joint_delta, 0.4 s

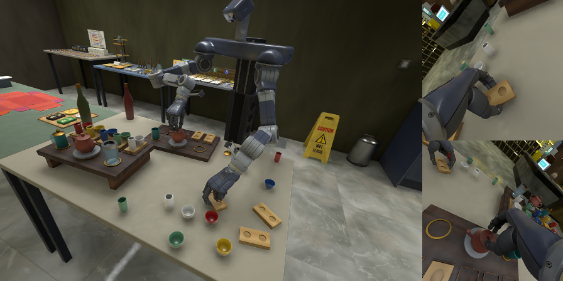R joints 38 68 -94 118 34 -77 67, 440 -48 124, 2 6 -100, 97 25 4, 24, tips 15 27 124, 23 67 125, 6 66 125, -10 40 64, -22 39 58. L joints 42 40 -33 66 42 -69 -35, 600 330 21, 1 -1 -100, -93 38 -2, 45, tips 15 -15 124, 24 -75 125, 6 -75 125, -10 -43 56, -22 -41 51. Torso joints 574. Base. Camera 1042 604 560, -70 -51 -49, -62 78 9

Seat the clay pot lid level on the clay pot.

R497544545506569465480499t500500500i500499500m500500500r500500501l500500501 L498506495565493438536486t501485498i500507499m500507498r500500500l500500500 T498 B500500500
